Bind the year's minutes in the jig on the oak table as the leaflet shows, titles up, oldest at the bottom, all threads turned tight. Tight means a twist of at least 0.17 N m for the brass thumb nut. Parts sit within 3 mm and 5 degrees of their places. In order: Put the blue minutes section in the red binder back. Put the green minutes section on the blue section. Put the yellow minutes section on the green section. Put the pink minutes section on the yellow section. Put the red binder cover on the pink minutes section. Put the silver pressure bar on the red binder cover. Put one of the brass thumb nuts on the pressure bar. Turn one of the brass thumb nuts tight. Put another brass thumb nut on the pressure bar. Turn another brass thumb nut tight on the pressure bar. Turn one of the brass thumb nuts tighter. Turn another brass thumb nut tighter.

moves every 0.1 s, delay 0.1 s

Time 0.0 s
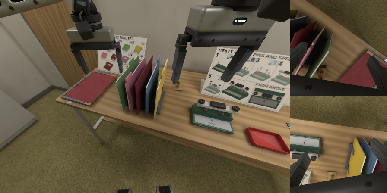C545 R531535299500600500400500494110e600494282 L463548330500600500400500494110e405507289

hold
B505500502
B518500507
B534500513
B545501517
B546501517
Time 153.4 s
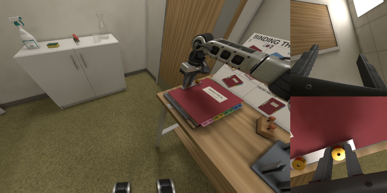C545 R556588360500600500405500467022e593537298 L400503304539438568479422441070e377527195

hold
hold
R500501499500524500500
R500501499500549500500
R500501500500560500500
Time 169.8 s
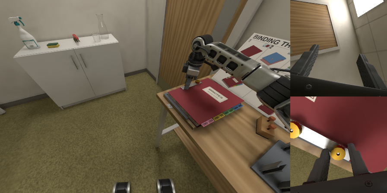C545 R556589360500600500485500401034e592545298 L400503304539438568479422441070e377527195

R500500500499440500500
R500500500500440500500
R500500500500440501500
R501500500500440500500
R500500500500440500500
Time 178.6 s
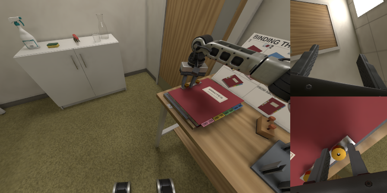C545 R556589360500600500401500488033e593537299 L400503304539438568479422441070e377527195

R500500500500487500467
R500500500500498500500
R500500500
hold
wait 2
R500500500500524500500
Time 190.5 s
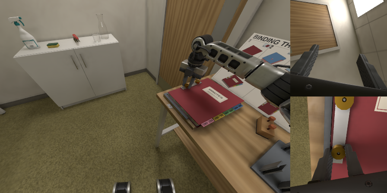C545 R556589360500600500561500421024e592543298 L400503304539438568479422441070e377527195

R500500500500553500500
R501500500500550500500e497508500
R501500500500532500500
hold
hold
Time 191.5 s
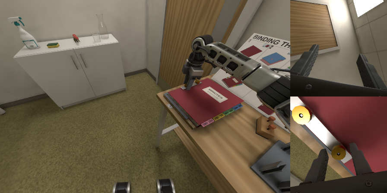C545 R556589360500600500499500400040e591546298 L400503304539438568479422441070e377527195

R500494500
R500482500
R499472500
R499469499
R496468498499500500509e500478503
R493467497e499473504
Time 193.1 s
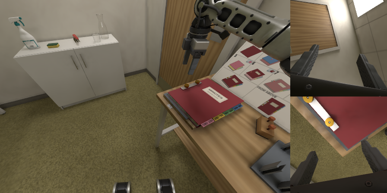C545 R547559356500600500499500400080e590523301 L400503304539438568479422441070e377527195

hold
hold
hold
hold
hold
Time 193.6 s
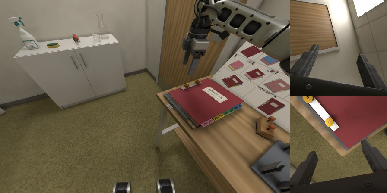C545 R547559356500600500499500400080e590523301 L400503304539438568479422441070e377527195

hold
hold
hold
hold
hold
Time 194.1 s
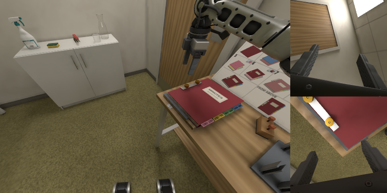C545 R547559356500600500499500400080e590523301 L400503304539438568479422441070e377527195

hold
hold
hold
hold
hold
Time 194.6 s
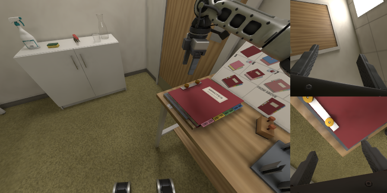C545 R547559356500600500499500400080e590523301 L400503304539438568479422441070e377527195

done
